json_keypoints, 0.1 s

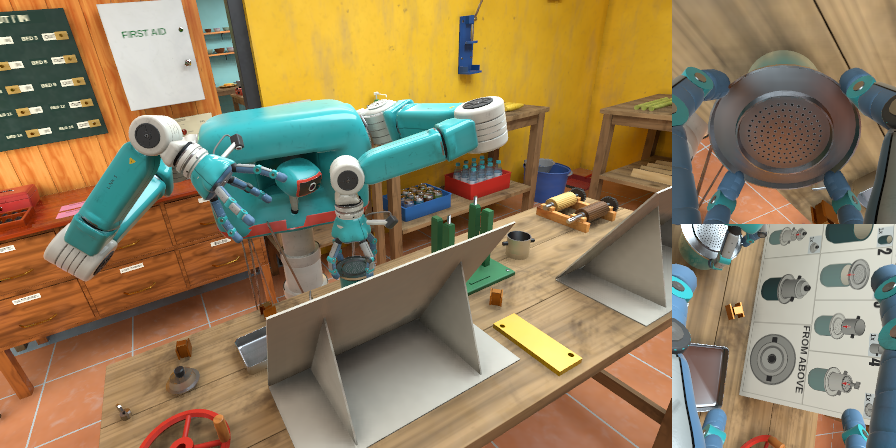R 387 -78 1097, 25 69 -68, 97 -22 14, 126, tips 0 -73 123, 72 0 123, 0 72 123, -72 0 123. L 326 101 897, 0 -2 -100, 90 43 -1, 89, tips 0 53 124, 51 0 123, 0 -50 123, -50 0 123. Base. Camera 1050 -43 1358, -89 14 -43, 20 97 -11
{"right": {"points": [356.5, -160.3, 1178.9, 316.5, -61.8, 1087.1, 457.6, -93.9, 1107.5], "thumb": [0.0, -72.6, 123.2], "index": [72.4, 0.0, 123.3], "middle": [0.0, 72.4, 123.3], "ring": [-72.4, 0.0, 123.3]}, "left": {"points": [325.5, 102.9, 1016.9, 374.9, 124.2, 896.7, 276.7, 77.8, 897.2], "thumb": [0.0, 52.5, 124.0], "index": [51.2, 0.0, 123.4], "middle": [0.0, -49.5, 123.4], "ring": [-50.1, 0.0, 123.5]}, "base": [0.0, 0.0, 0.000]}

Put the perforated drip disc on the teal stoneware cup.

{"right": {"points": [356.4, -160.2, 1178.9, 316.6, -61.7, 1087.0, 457.6, -93.8, 1107.6]}, "left": {"points": [325.6, 103.4, 1012.6, 368.2, 121.6, 892.4, 283.4, 81.5, 892.9], "thumb": [0.0, 48.5, 124.1], "index": [37.3, 2.0, 123.3], "middle": [0.0, -38.1, 123.0], "ring": [-37.8, 2.0, 123.4]}}
